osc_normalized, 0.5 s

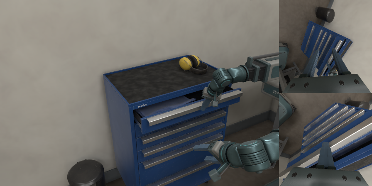R 494 -339 923, 0 -46 -89, 77 -57 29, 0. L 750 -20 989, 0 -79 -61, 50 -53 68, 45. Camera 1172 467 1568, -34 -82 -47, -91 41 -6

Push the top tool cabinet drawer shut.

[-0.001, -0.353, -0.004, 0.000, 0.000, 0.000, 1.00, 0.000, 0.001, 0.000, 0.000, 0.000, 0.000, -0.12]
